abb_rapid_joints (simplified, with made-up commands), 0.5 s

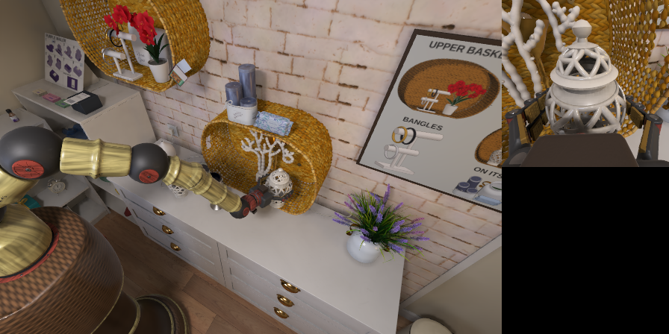R joints 41 60 46 43 -32 -47 17, 786 -503 264, 92 -28 -27, -29 -96 0, 119. Torso joints 531. Base. Camera 65 -723 1113, 63 33 -70, 47 -88 0
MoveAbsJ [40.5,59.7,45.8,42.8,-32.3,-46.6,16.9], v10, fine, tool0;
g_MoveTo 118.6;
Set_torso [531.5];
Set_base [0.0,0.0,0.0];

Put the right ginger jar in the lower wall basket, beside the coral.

MoveAbsJ [39.1,63.6,42.6,39.5,-31.8,-43.8,17.9], v60, fine, tool0;
g_MoveTo 110.9;
Set_base [0.0,0.1,0.0];
